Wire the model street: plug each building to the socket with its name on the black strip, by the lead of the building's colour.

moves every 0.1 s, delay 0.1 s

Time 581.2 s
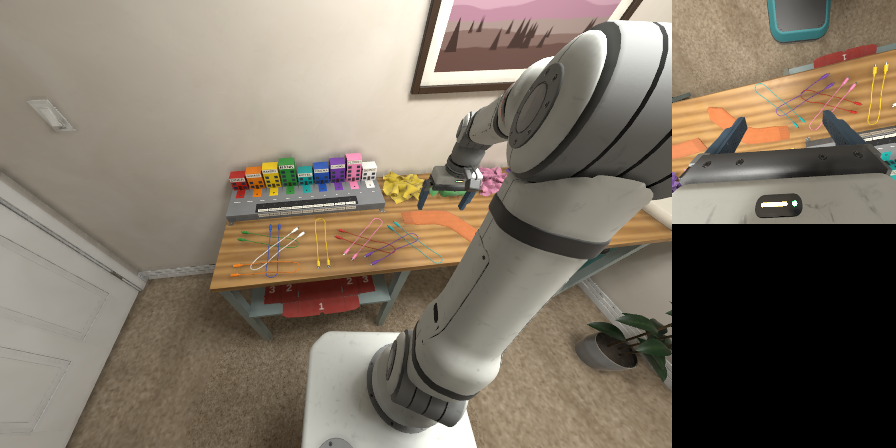C549 R576618366499600500400499502110e547517289

hold
B500500504
B500500513
B500500527
R499500500 B501500544
B501501561
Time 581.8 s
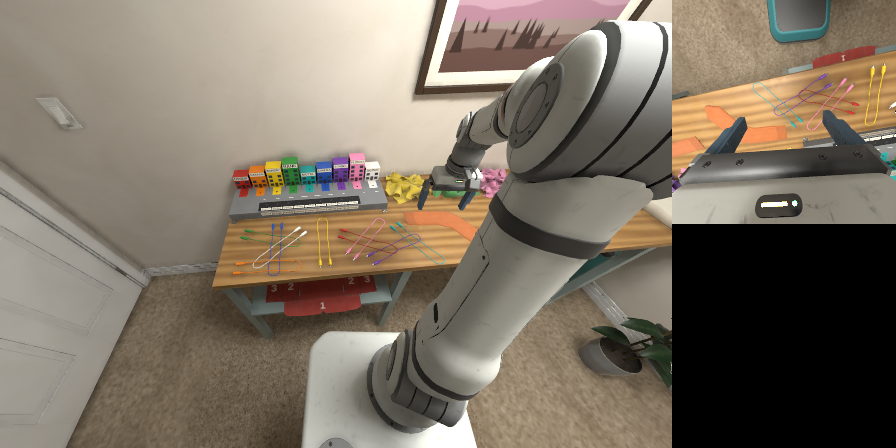C549 R576618366499600500400499502110e547517289

B501501576
R499500500 B501501589
B502503597
B502503605
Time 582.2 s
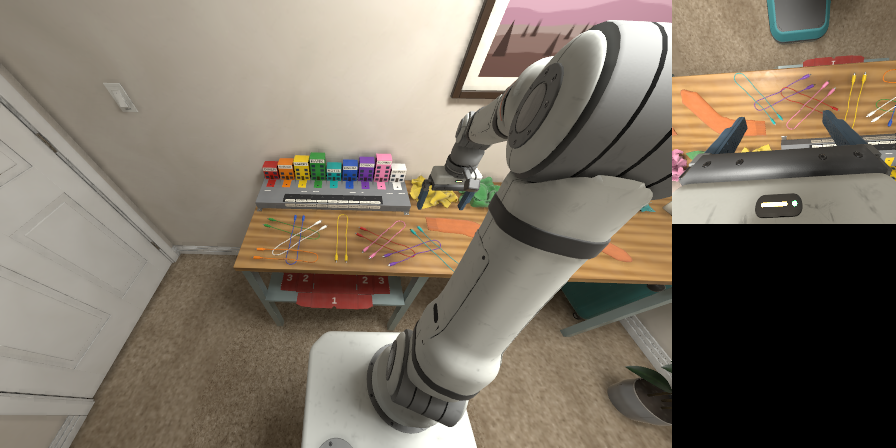C549 R575618366499600500400499502110e547517289

B502503611
R501499499 B503506611
B503507606
B500505598
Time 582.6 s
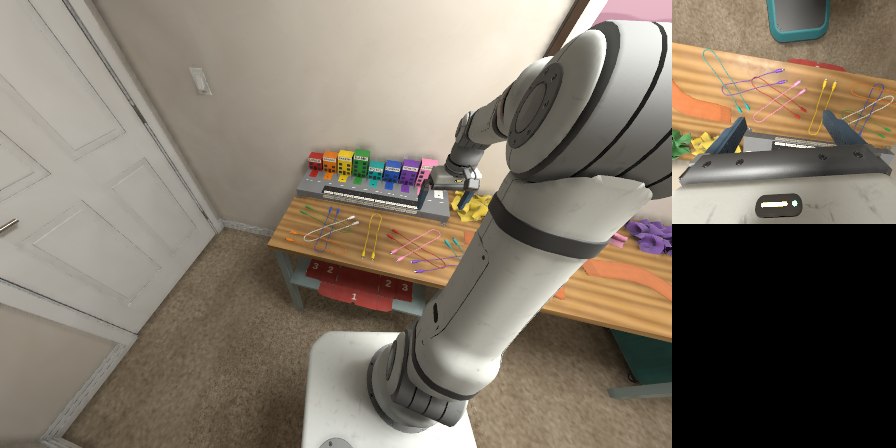C550 R576618366500600499400500502110e548517288

B500507590
B503512572
R496502503 B501510559
B501510548
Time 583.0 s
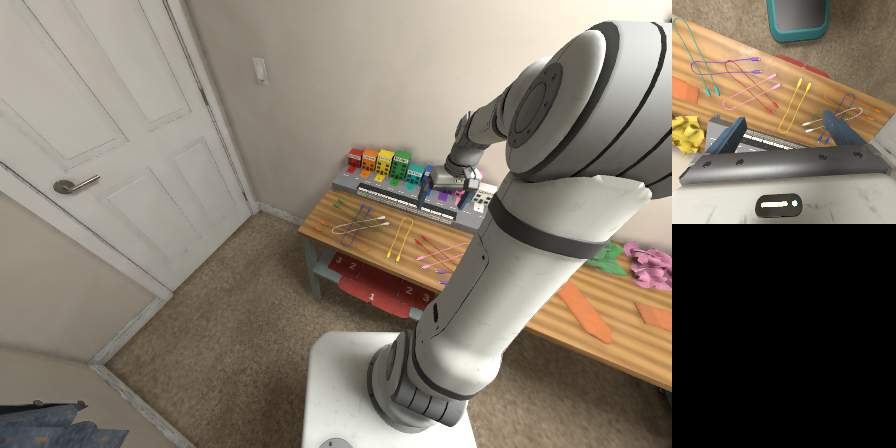C550 R575618366500600499400500502110e547517288

R503499497 B501512530
B503513514
R502500500 B508513498
B515513478
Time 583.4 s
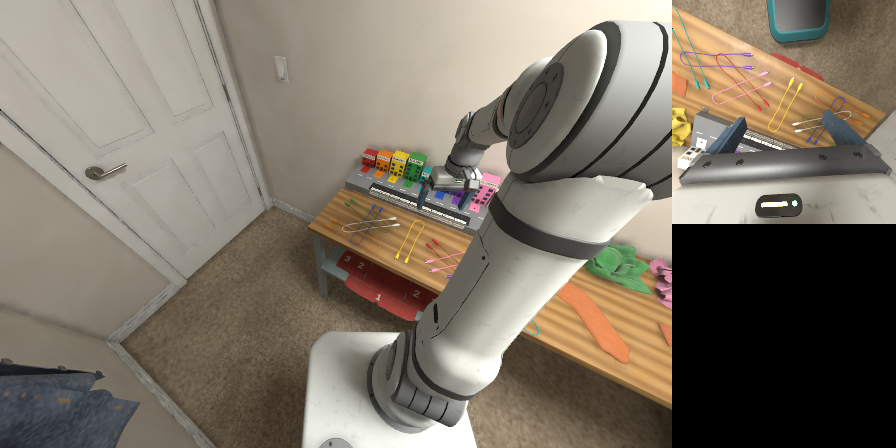C549 R575618366499600500400499502110e546517289

R500501502 B521512451
R500501502 B526510425
R503500499 B530509402
B533507385
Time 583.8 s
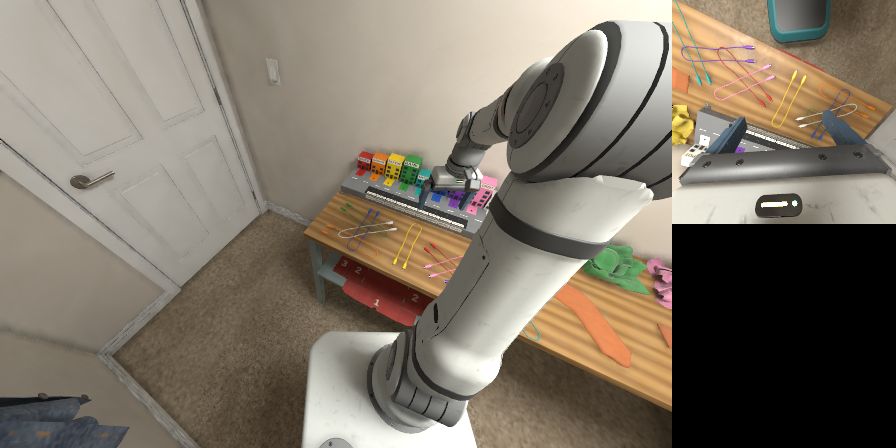C549 R576618366499600500400499502110e547517289

R501501500500501500500 B535505373
B536503367
R501500500 B536501368
B534498374
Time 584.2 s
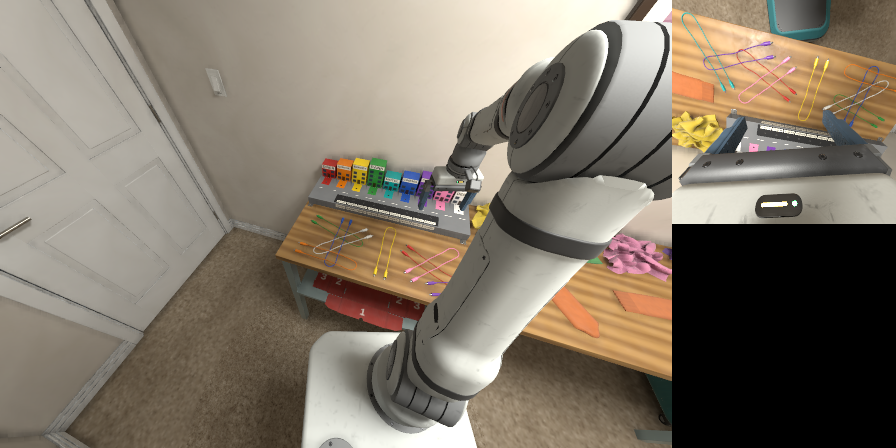C549 R577618366499600500400499503110e546517287

B530498388
B524497404
B519493433
R500501501 B511492458
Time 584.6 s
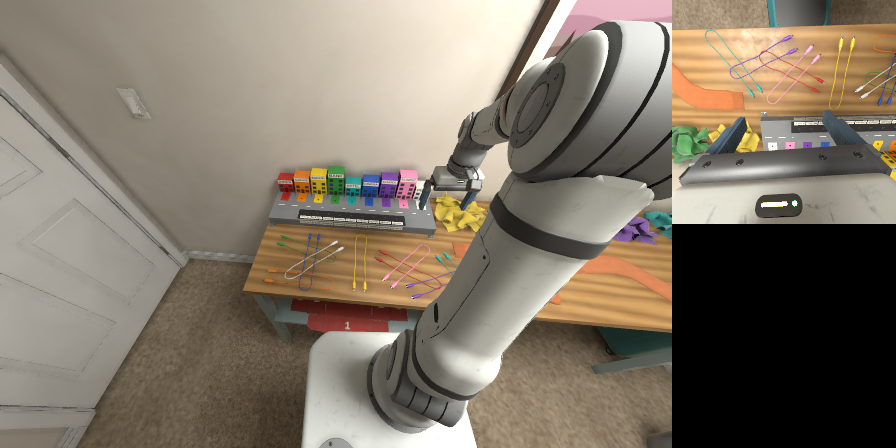C549 R577618366499600500400499503110e547517288

R498499500500499500500
R497498498
R499500500
hold
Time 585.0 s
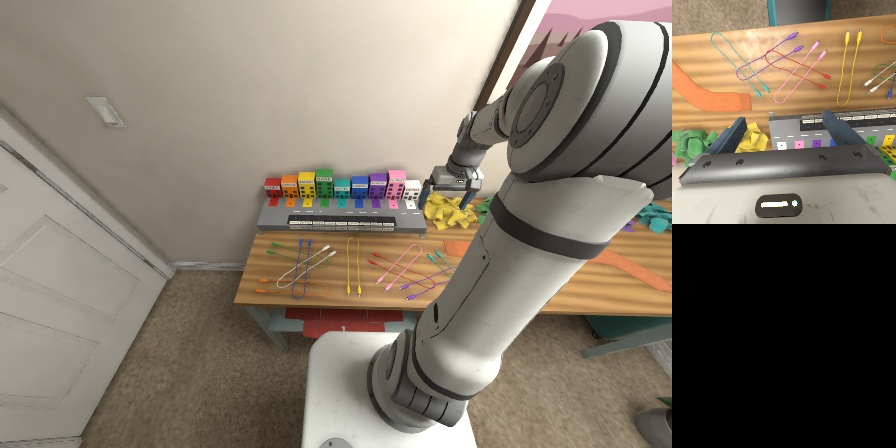C549 R576618366499600500400499502110e547517289

hold
hold
hold
hold
B500500500
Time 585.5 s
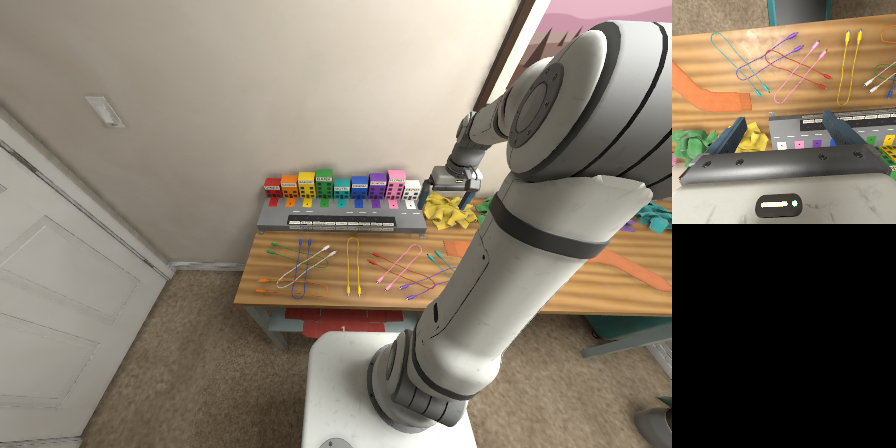C549 R576618366499600500400499502110e547517289

R500503500
R500508500e500508500
R500514500e500515499
R500518500e500521499
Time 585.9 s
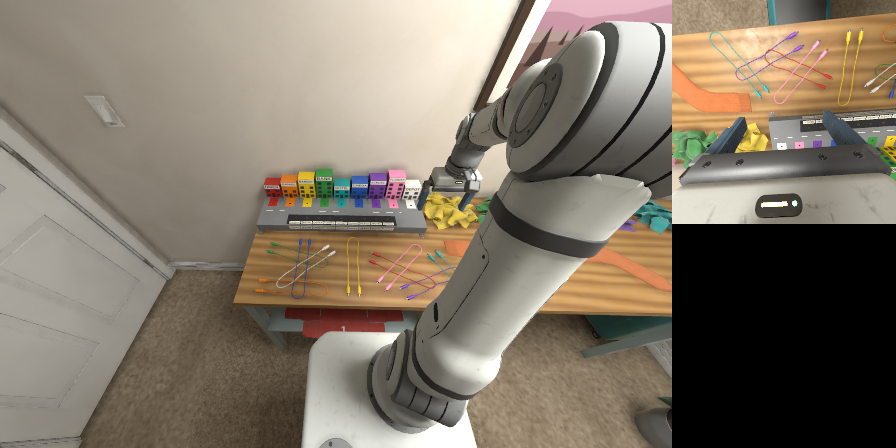C549 R576619366499600500400499502110e547517289

R500522500e500522500
R500528500e501523502
R500526500e501522502
R500522500e500521500
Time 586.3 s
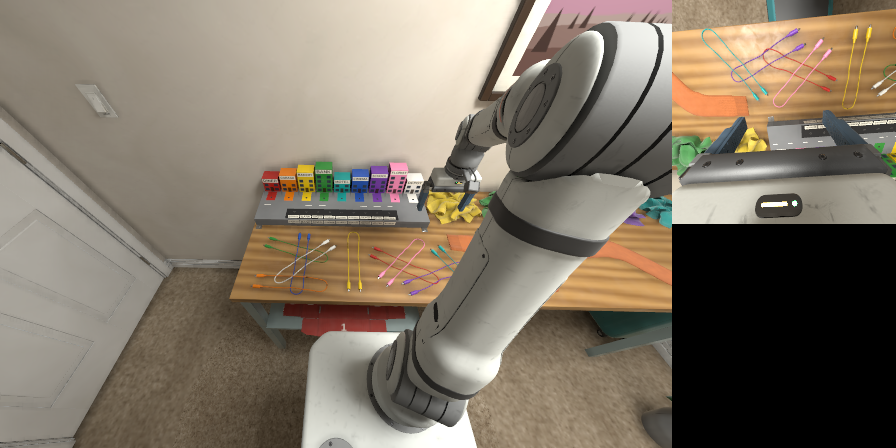C549 R576620366499600500400499502110e547517290

R500520500e500521499
R500521500e500522500
R500522500e500522500
R500521500e500522499
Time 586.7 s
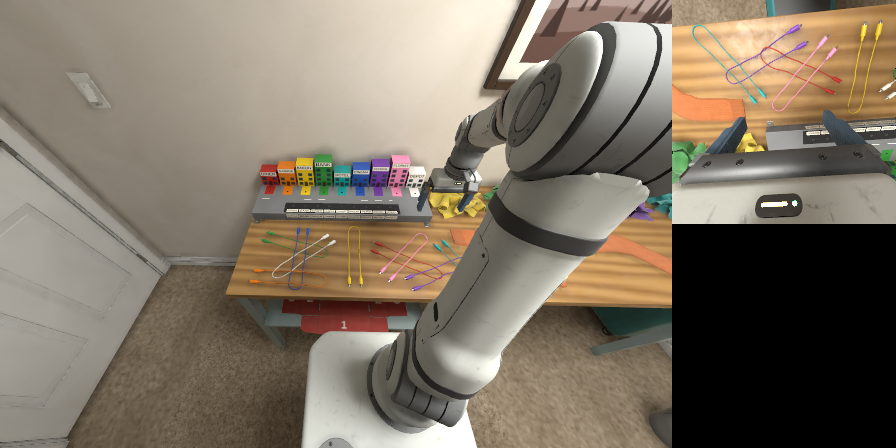C549 R576620366499600500400499502110e547517290

R500521500e500522499
R500521500e500522499
R500523500e500522500
R500522500e500522500
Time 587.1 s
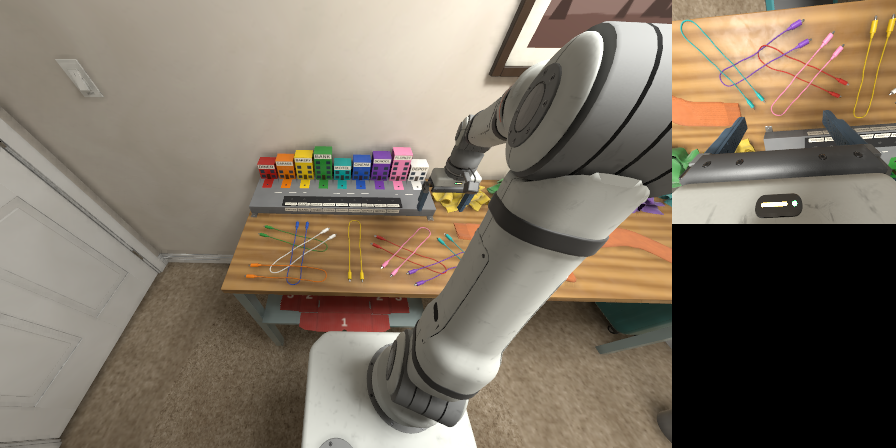C549 R576620366499600500400499502110e547516290

R500521500e500522500
R500521500e500522500
R500521500e500522499
R500522500e500522500
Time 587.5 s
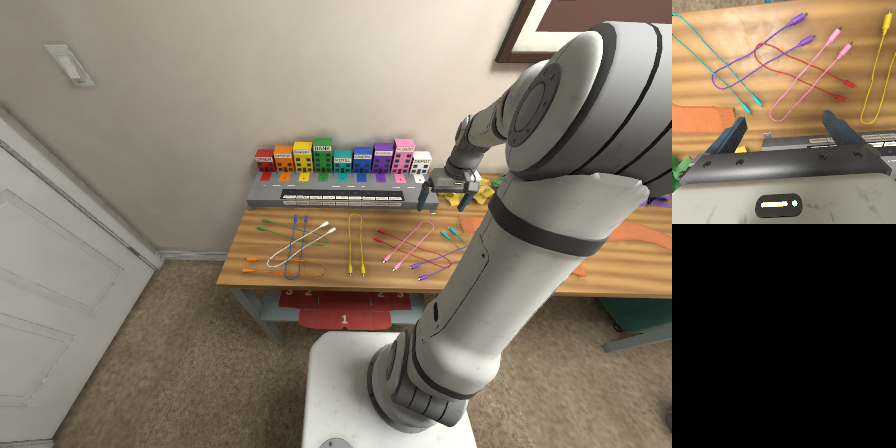C549 R576620366499600500400499502110e547517290

R500521500e500521499
R500517499e499521498
R500511500e499517497
R500505500
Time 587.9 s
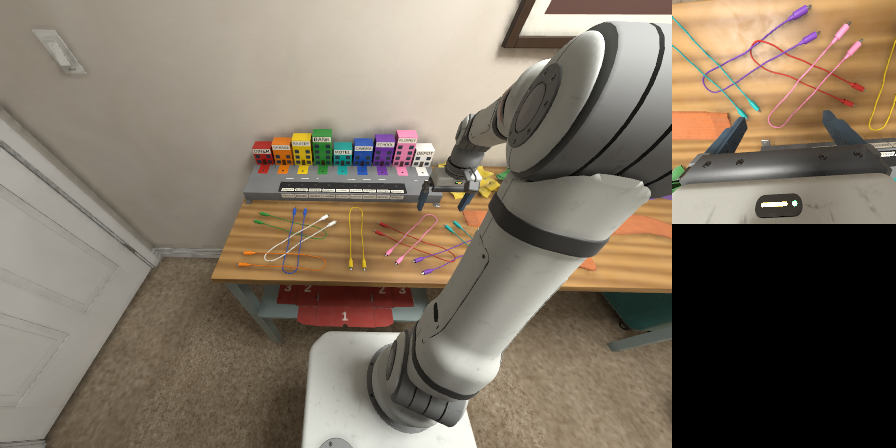C549 R576618366499600500400499502110e547517289

hold
hold
hold
hold
R490499496500500500460
